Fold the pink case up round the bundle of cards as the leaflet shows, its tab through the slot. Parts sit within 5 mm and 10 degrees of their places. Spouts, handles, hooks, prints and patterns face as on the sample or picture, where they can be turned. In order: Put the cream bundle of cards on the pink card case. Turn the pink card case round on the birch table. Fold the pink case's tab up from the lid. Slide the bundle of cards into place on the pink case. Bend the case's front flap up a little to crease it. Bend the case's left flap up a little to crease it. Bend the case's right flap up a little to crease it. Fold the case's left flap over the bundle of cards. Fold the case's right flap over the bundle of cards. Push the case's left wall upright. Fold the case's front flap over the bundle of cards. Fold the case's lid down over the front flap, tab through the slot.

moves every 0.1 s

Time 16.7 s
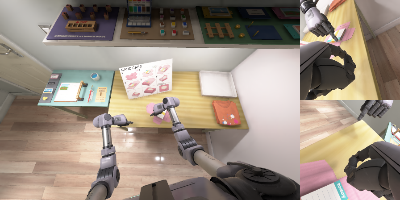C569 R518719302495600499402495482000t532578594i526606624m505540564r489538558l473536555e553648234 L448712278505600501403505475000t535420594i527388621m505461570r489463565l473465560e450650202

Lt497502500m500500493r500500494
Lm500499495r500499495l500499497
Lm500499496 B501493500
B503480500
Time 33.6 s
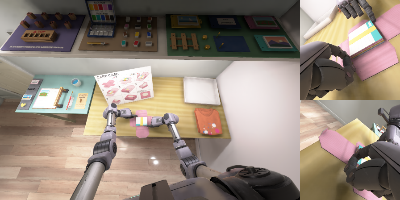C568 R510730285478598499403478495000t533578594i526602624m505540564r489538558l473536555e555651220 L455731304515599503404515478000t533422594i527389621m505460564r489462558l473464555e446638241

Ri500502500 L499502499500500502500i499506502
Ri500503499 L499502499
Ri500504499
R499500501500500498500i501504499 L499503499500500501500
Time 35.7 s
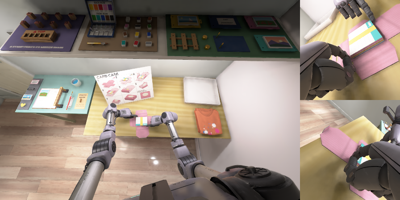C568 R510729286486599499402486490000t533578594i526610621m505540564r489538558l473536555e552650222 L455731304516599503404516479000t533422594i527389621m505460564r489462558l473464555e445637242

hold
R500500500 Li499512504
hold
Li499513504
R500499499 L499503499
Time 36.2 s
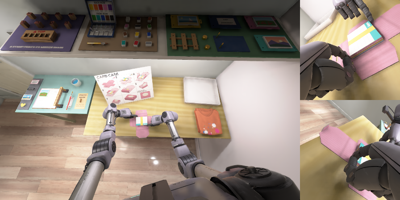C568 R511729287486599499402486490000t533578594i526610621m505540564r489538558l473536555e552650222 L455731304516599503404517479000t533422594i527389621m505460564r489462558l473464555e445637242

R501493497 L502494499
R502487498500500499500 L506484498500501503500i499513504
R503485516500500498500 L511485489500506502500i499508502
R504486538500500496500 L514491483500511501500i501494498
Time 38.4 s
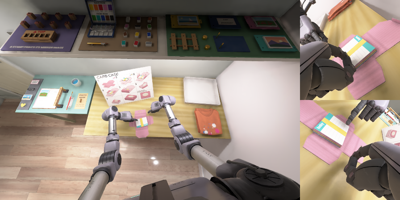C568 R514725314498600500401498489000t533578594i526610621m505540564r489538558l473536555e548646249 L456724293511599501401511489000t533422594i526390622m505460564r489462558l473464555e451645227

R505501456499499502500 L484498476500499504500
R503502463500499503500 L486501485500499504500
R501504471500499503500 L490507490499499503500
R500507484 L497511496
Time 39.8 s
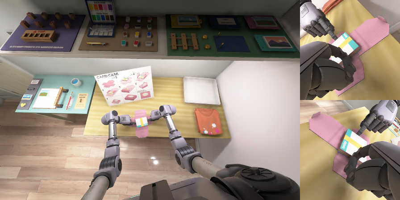C568 R512728298495600500401495488000t533578594i526607622m505540564r489538558l473536555e549649232 L454728288505600501401505488000t533422594i526393622m505460564r489462558l473464555e452647221

R499500500i501505498 L499500502
R498500501 L498500505
R497500502 L498500508i501494498
R496500502i501506498 L498500508
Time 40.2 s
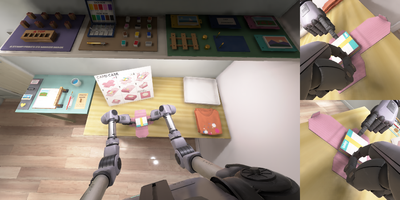C568 R511728299495600500401495488000t533578594i526608622m505540564r489538558l473536555e549649233 L453728290505600500401505488000t533422594i526392622m505460564r489462558l473464555e451647223

R497500502 L498499507
R497500501i501507497 L498499506i501494497
Ri501507497 L499500505
R498499501 L501500502i501493497
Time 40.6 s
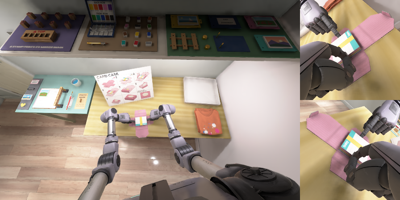C568 R511728299495600500401495488000t533578594i526609622m505540564r489538558l473536555e548649234 L451728292505600501401505488000t533422594i526392622m505460564r489462558l473464555e450646226

Ri501507497 Li501494498
R499500500
Li501493497
R500500500i501508497 L501500501
R502500501 L500500500i501492497
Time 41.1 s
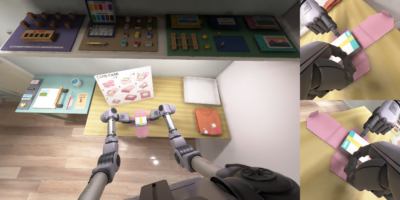C568 R511728299495600500401495488000t533578594i526610621m505540564r489538558l473536555e548649234 L451728292505600501401505488000t533422594i526391622m505460564r489462558l473464555e450646226

R506500501 L495500500
R510499502 L491498499
R509495505 L491488500
R505491510i500496501 L496481502i500503501
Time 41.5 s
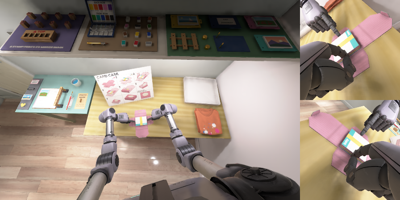C568 R514727301495600500401495488000t533578594i527617619m505540564r489538558l473536555e551649234 L448726292505600501401505488000t533422594i527384619m505460564r489462558l473464555e448646225

R501492522500501499500i499494502 L506487507500500499500i499505502
R498496533500503498500 L514496510500500497500i499505502
R495499538500504497500 L517501512501500496500
R492501536500504497500i500499501 L517504511501500496500
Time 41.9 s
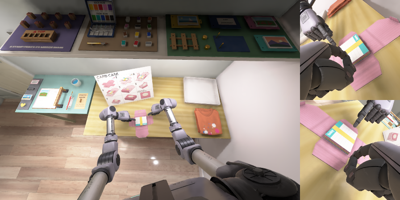C568 R513725313497600500400497491000t533578594i527611621m505540564r489538558l473536555e549647245 L453723296509600501401509488000t533422594i527389621m505460564r489462558l473464555e450645227

R490504529500504498500 L514506508500500496500i500501500
R491505522501504498500 L511507506500500496500
R494503511 L506505503
hold
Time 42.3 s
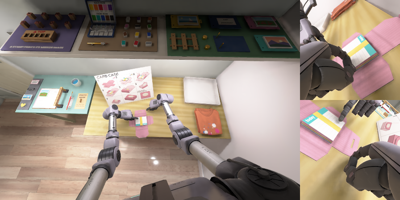C568 R510727323500600500400500496000t533578594i526610621m505540564r489538558l473536555e546643256 L458725298514599501402514488000t533422594i526390621m505460564r489462558l473464555e451643232

hold
hold
R499505500 L498508500
R498509499 L497515500
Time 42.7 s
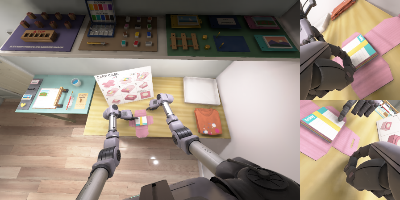C568 R510727322500600500400500496000t533578594i526610621m505540564r489538558l473536555e546642257 L458726298514599502402514488000t533422594i526390621m505460564r489462558l473464555e450643233

R496507500 L497511500
R495504499 Li500502501
R495503498i500499500 Li499505503
R495503497500500500500 L500504498i499506503
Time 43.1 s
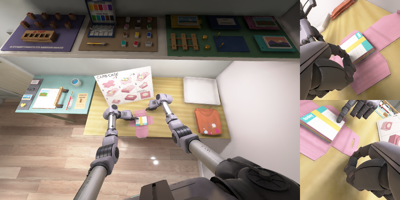C568 R508729323499600500400499496000t533578594i526610622m505540564r489538558l473536555e545642258 L458728299515599502402516488000t533422594i527385619m505460564r489462558l473464555e448641235

R496505497499500505500 Li499505502
R498506497499500511500 Li499507503
R499505498500501512500 Li499508503
R499502497500501512500
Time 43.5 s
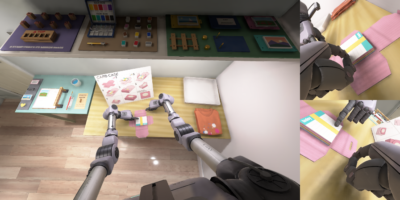C568 R507730322486599500401486497000t533578594i526606623m505540564r489538558l473536555e548641261 L458728299516599502402516488000t533422594i527385619m505460564r489462558l473464555e448641235

R498498497500500510500i501505498 Li499509504
R498495497499499508500i501506498 Li499509504
R497491494499499506500i501507498 Li499510504
R498488492500500504500i501508497 Li499510504
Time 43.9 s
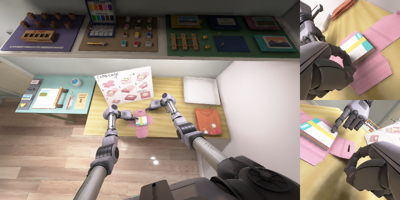C568 R506728322474597499404474496000t533578594i526605623m505540564r489538558l473536555e552641261 L458728299516599502402516488000t533422594i527387620m505460564r489462558l473464555e448641235

R499488489i501509497 Li499510504
R499488488i501510496 Li499510504
R501490490i500501500
R505492491500499499500i500497501 Li499510503
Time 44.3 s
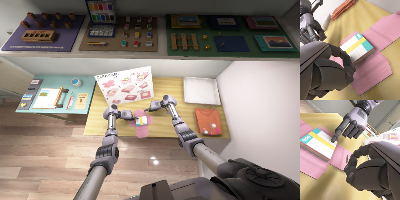C568 R506723317473596500404473497000t533578594i527614619m505540564r489538558l473536555e554646252 L458728299516599502402516488000t533422594i527387621m505460564r489462558l473464555e448641235

R522498496500498495500
R540503499500497490500 Li499510503
R545508490501496488500 Li499513504
R538512478501496488500 Li499513504
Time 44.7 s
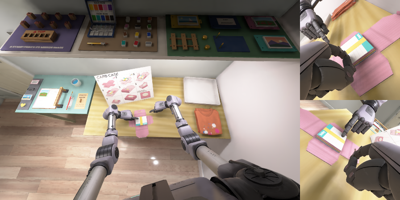C568 R520723315484599500402484492000t533578594i527611621m505540564r489538558l473536555e559647247 L458728299516599502402516488000t533422594i527388620m505460564r489462558l473464555e448641235

R524511469501496487500 Li499513504
R511506471501497488500
R502502482500498493500 Li499513504
hold
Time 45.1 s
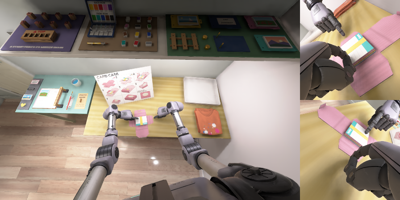C568 R527726304500600500401500488000t533578594i527611621m505540564r489538558l473536555e559650236 L458728299516599502402517488000t533422594i527389621m505460564r489462558l473464555e448641235

hold
Li499514504
R498500503
R492497519500501500500 L498505498
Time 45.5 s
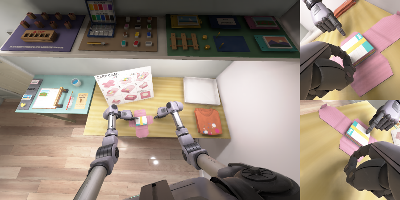C568 R527726305500600500401500488000t533578594i527611621m505540564r489538558l473536555e558650237 L458728299517599502402517488000t533422594i527389621m505460564r489462558l473464555e448641235

R485495537500502500500 L497505498
R474495542500503500500 L496505498
R466499534500503500500 L495505498i499514505
R465504521500502500500 L495505497i499515505
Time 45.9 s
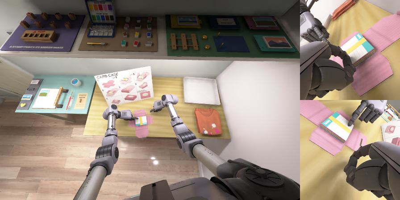C568 R517725320500600500400500491000t533578594i527611621m505540564r489538558l473536555e550645253 L457728299516599502402517488000t533422594i527389621m505460564r489462558l473464555e448641235

R471507512500502500500 L496506497
R483505505
R495502501501501500500
R500500499
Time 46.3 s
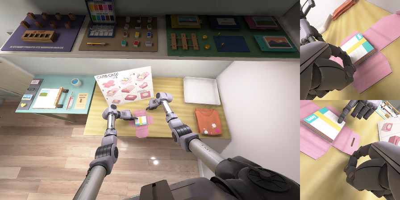C568 R509727324500600500400500493000t533578594i527611621m505540564r489538558l473536555e545641259 L457728299517599502402517488000t533422594i527389621m505460564r489462558l473464555e448641236

hold
hold
R499505498 L499506496
R497508498
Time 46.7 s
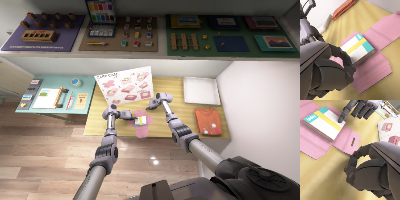C568 R509728324500600500400500494000t533578594i527611621m505540564r489538558l473536555e545641259 L457728299517599502402517488000t533422594i526390621m505460564r489462558l473464555e447641235

R495506499 L499506496
R495503499i500499501
R495504498499500504500 Li499515504
R496505497499500509500
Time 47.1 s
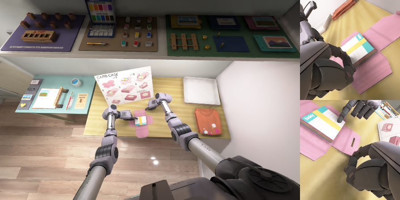C568 R507729324497600500400497493000t533578594i526609622m505540564r489538558l473536555e544640261 L457728299517599502402517488000t533422594i526390622m505460564r489462558l473464555e448641235

R497505497499500512500 L499506496
R497502496499500513500 Li499514503
R497499496499500512500
R497496496500500510500i500504499
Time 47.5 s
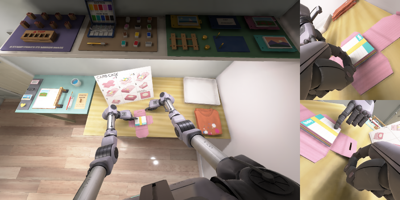C568 R505729323479598498402479494000t533578594i526605623m505540564r489538558l473536555e549638266 L457728299517599502402517488000t533422594i526391621m505460564r489462558l473464555e448642235

R497492495500500506500
R497488492499500503500 Li499514503
R498487490499500502500 Li499512503
R500489489i501506497
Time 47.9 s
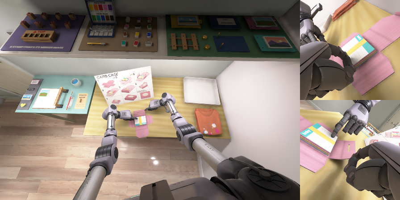C568 R505725321473596498404473494000t533578594i526604624m505540564r489538558l473536555e552642259 L457728299517599502402517488000t533422594i526392621m505460564r489462558l473464555e447641235

R500490488i501507497 Li499511504
R503492489500499499500i501507497
R520497494501498495500i501510496
R538503499501497490500i501510496
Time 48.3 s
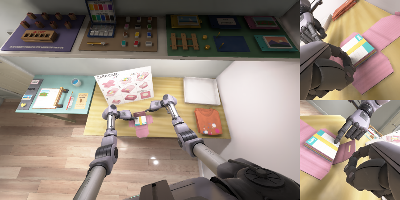C568 R508722317475597499403475493000t533578594i526610621m505540564r489538558l473536555e554646252 L456728299517599502402517488000t533422594i526391622m505460564r489462558l473464555e447641235

R546509491501496488500i500503499 Li499512503
R541512480501496488500i500498501
R526511470501496487500i500496502 Li499511503
R512506471501497488500i500497501
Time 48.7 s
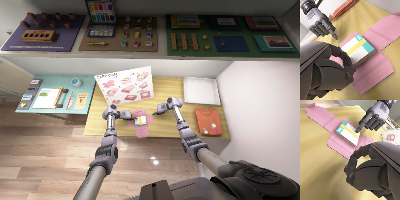C568 R525726310494600500401494487000t533578594i527612621m505540564r489538558l473536555e559648244 L457728299517599502402517488000t533422594i526392622m505460564r489462558l473464555e447641235

R503502481501498493500i500498501 Li499510503
R502501493500499497500 Li499510503
R501500500
hold
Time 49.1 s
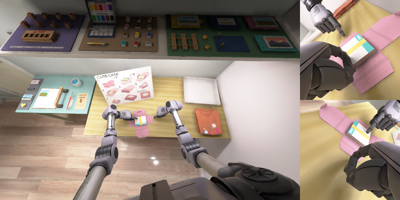C568 R526726306500600500401500485000t533578594i526610621m505540564r489538558l473536555e558650239 L456728299517599502402517488000t533422594i526391622m505460564r489462558l473464555e448642235

Li499510503
R498501501500499500500 Li499509503
R497502502500498500500 L502507497
R497503503500498500500
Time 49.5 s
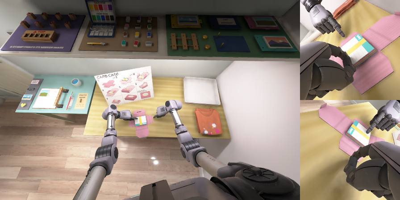C568 R526727306500600500401500483000t533578594i526610622m505540564r489538558l473536555e557649240 L456728299517599502402517488000t533422594i526390621m505460564r489462558l473464555e448641235

R498503503500498500500 L503506497
R499502501 Li499509503
R499500500500499500500 L503507497
hold
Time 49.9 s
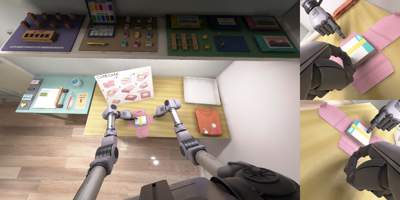C568 R525728307500600500402500481000t533578594i526610622m505540564r489538558l473536555e556649242 L457728299517599502402517488000t533422594i526391622m505460564r489462558l473464555e448641235

Li499508503
Li499507503
hold
R502500499 Li499507502
R503500499 Li499506502
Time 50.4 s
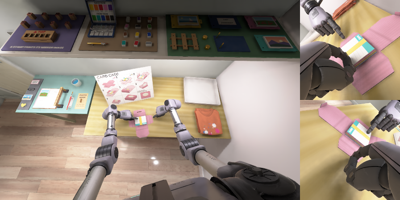C568 R525727307500600500402500481000t533578594i526610622m505540564r489538558l473536555e556649242 L457728299517599502402517488000t533422594i526391622m505460564r489462558l473464555e448641235

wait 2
Li499506502
hold
Li500506501
L504506497
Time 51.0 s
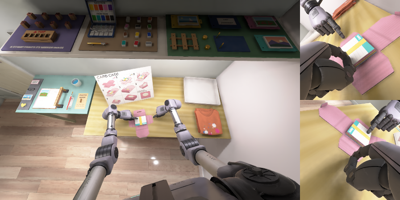C568 R525727307500600500402500481000t533578594i526610622m505540564r489538558l473536555e556649242 L457728299517599502402517488000t533422594i526391621m505460564r489462558l473464555e448641235

L505506497
L505505497i499506502
L504505497i499507502
hold
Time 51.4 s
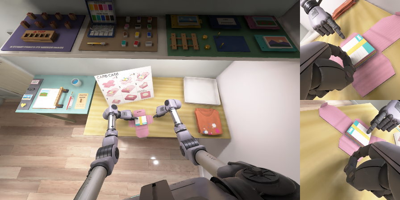C568 R525727307500600500402500481000t533578594i526610622m505540564r489538558l473536555e556649242 L458727299516599502402516488000t533422594i526392621m505460564r489462558l473464555e449642235

hold
R501501499
hold
R500502499 L501506497
R500505499 L500507497i500505502
